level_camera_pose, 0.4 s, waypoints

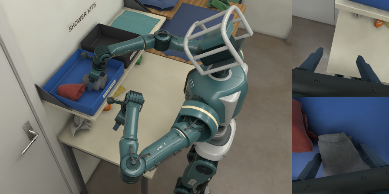R -277 1111 1068, -34 94 6, 21 1 98, 92. L -128 1126 830, -35 92 16, 42 0 91, 80. Base. Camera 2255, -1 76 65, 100 1 0
R431778517466594506521501598092 L468781457465592516542500591080 B500500500

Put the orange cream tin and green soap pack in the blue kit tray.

R435759519462592507521501598092 L468781457465592516542500591079
